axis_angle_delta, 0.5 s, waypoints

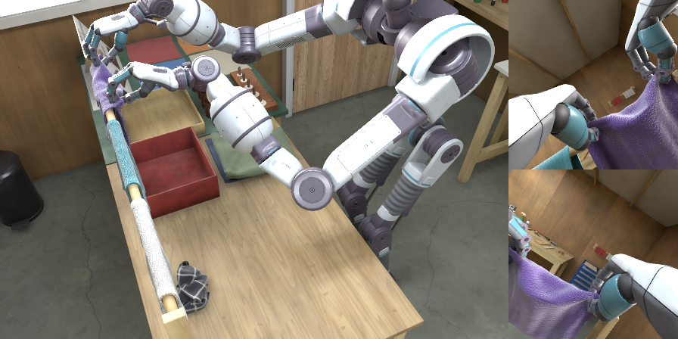R 914 -314 495, 50 6 -86, 86 8 50, 3, tips 22 49 151, 29 73 153, 5 72 153. L 891 -113 479, 82 -1 -58, -57 3 -82, 5, tips 23 -52 150, 30 -78 154, 6 -79 153. Base. Camera 868 1005 1221, -22 -67 -71, -94 35 -4

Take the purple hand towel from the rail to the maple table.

right position: -4.2 -0.2 3.9; rotation: -0.04 -1.00 0.00 9.7; gripper: 0.1; thumb: 0.2 1.9 -0.7; index: 0.0 -1.4 -0.5; middle: 0.1 -0.7 -0.2
left position: -3.3 0.3 5.1; rotation: -0.07 1.00 0.00 7.8; gripper: 0.0; thumb: 0.1 -1.7 -0.7; index: -0.1 1.1 -0.4; middle: 0.0 0.6 -0.2
base: 0.0 0.0 0.0
